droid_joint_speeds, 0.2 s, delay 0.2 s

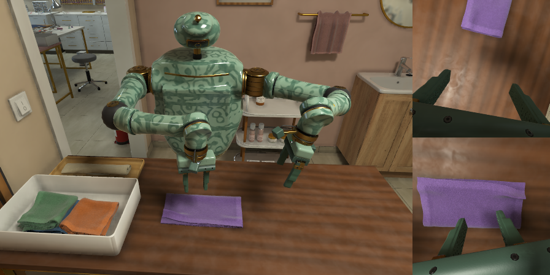R joints 96 4 -84 78 123 -117 98, 505 27 116, 3 -2 -100, 25 -97 3, 50. L joints 97 63 -77 101 140 -112 -13, 483 301 170, 0 -26 -97, -100 -1 0, 100. Torso joints 296. Base. Camera 1153 99 686, -86 -5 -51, -6 100 0

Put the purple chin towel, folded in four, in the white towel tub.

[0.06, -0.08, -0.06, -0.14, 0.11, 0.10, 0.38, 0.54, 0.00, 0.00, 0.00, 0.00, 0.00, 0.00, 0.01, 0.09, 0.000, 0.000, 0.000, 0.00]
